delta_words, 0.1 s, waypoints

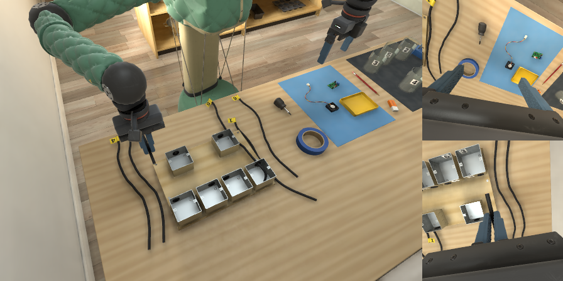R -161 546 354, 6 99 -13, -90 0 -43, 7. L 409 457 674, 0 100 0, 81 0 59, 110. Camera 1539, 2 82 57, 100 -2 0

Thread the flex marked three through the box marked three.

R right 17 down 97 near 29 tipaway 0 close 7 L away 1 tipaway 0
